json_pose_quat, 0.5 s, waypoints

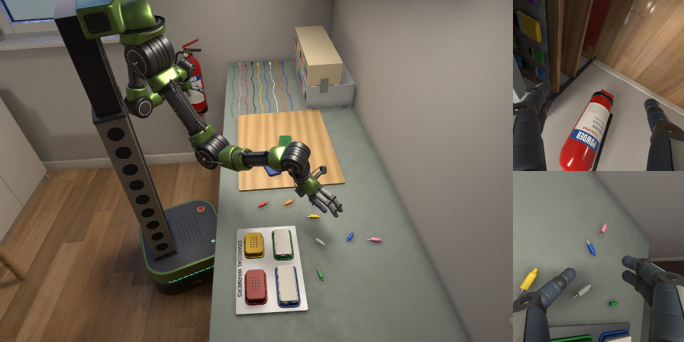R 483 -725 970, 44 -57 -70, 7 -75 66, 65, tips 0 -41 145, 12 41 147, -12 41 147. L 282 427 865, 33 35 -88, -94 6 -33, 126, tips 0 75 145, 12 -74 147, -12 -74 147. Base. Camera 21 -1331 1813, 25 70 -67, 92 -38 -6
{"right": {"position": [0.483, -0.725, 0.970], "rotation": [0.335, 0.915, 0.110, 0.198], "gripper": 0.065, "thumb": [0.000, -0.041, 0.145], "index": [0.012, 0.041, 0.147], "middle": [-0.012, 0.041, 0.147]}, "left": {"position": [0.282, 0.427, 0.865], "rotation": [0.247, -0.685, 0.685, 0.005], "gripper": 0.126, "thumb": [0.000, 0.075, 0.145], "index": [0.012, -0.074, 0.147], "middle": [-0.012, -0.074, 0.147]}, "base": [0.000, 0.000, 0.000]}

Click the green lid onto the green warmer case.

{"right": {"position": [0.586, -0.578, 0.967], "rotation": [0.318, 0.742, 0.523, 0.271]}}
